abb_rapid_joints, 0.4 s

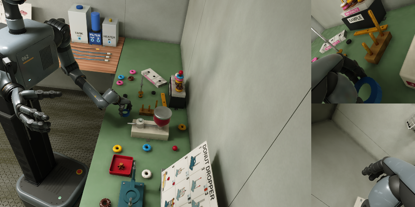R joints -15 69 49 144 -144 66 -42, 488 -322 663, 93 37 -3, 37 -93 1, 96, tips 17 -13 122, 29 106 123, 6 107 125, -18 107 121. L joints -10 18 -25 99 -25 -88 103, 425 318 70, 4 0 -100, -24 -97 -1, 52, tips 17 -13 124, 27 -82 125, 6 -81 125, -13 -42 57. Torso joints 834. Base. Camera 912 -717 1171, -20 73 -66, 92 36 12
T_ROB_R: MoveAbsJ [-15.4,69.2,49.1,143.9,-143.5,65.6,-41.6], vmax, fine, tool0;
T_ROB_R: g_MoveTo 96.0;
T_ROB_R: Set_thumb [16.8,-12.7,121.9];
T_ROB_R: Set_index [29.1,106.0,123.5];
T_ROB_R: Set_middle [5.6,107.0,124.6];
T_ROB_R: Set_ring [-18.0,106.8,121.1];
T_ROB_L: MoveAbsJ [-10.0,18.5,-24.6,99.1,-24.8,-88.2,103.5], vmax, fine, tool0;
T_ROB_L: g_MoveTo 52.3;
T_ROB_L: Set_thumb [16.9,-12.8,123.8];
T_ROB_L: Set_index [26.7,-81.7,124.8];
T_ROB_L: Set_middle [5.6,-81.5,124.7];
T_ROB_L: Set_ring [-13.5,-41.8,56.7];
Set_torso [833.8];
Set_base [0.0,0.0,0.0];

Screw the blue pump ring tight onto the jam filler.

T_ROB_R: MoveAbsJ [-15.3,69.3,49.0,143.8,-143.5,65.6,-41.6], vmax, fine, tool0;
T_ROB_L: MoveAbsJ [-2.4,11.1,-19.3,102.9,-27.5,-106.6,107.4], vmax, fine, tool0;
T_ROB_L: g_MoveTo 36.8;
T_ROB_L: Set_thumb [19.6,-39.3,118.7];
T_ROB_L: Set_index [25.7,-69.3,123.6];
T_ROB_L: Set_middle [5.6,-69.1,121.6];
T_ROB_L: Set_ring [-13.4,-43.2,56.3];
Set_base [-0.1,0.0,0.0];
